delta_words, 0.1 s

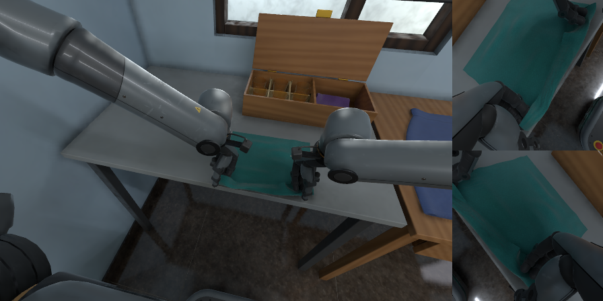R 204 476 274, 1 89 -45, -4 45 89, 26, tips 17 26 123, 25 68 124, 6 68 125, -13 40 66. L -18 473 307, -28 84 -45, -45 -53 -72, 21, tips 17 -28 124, 25 -66 125, 6 -65 125, -13 -40 67. Base. Head 12 49. Camera 508, 0 75 66, 100 0 0

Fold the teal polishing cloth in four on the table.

R left 3 up 2 near 15 tipnear 2 ccw 1 open 1t500499500i500500500m500500500r500500500 L left 1 up 2 near 6 tipnear 1 cw 1 tipleft 1 open 2t500501500i500498500m500498500r500500499 B500500500 E500499
